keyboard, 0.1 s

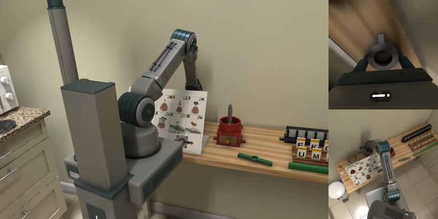R 118 710 1430, -1 100 1, 77 0 63, 83. Base. Camera 727, -3 39 92, 100 6 0

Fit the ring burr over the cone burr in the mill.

> d2 r9 s3 x10
